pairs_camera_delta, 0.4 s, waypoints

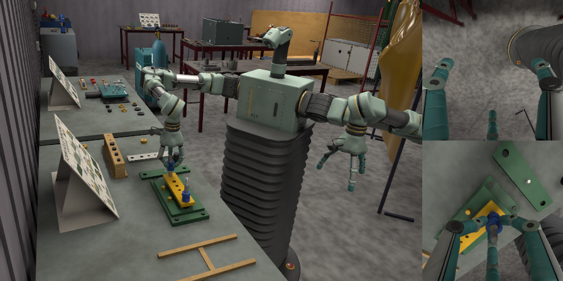R -160 90 1320, -9 90 44, 77 -22 60, 23, tips 0 -18 146, 19 11 146, -16 9 146. L 441 111 1104, -7 91 41, -81 -29 50, 142, tips 0 82 147, 71 -41 147, -71 -41 147. Base. Camera 753, 7 -91 -41

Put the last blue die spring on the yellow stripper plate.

R: position x=-1 y=+28 z=+13 rotation rx=+0.1 ry=+0.0 rz=+0.0 grip=-14 thumb thumb_x=+1 thumb_y=+9 thumb_z=-4 index index_x=-14 index_y=-9 index_z=-8 middle middle_x=+12 middle_y=-3 middle_z=-5 | L: position x=+0 y=+0 z=+0 rotation rx=+0.0 ry=+0.1 rz=-0.2 | base forward=+0 left=+0 turn_left=+0.0
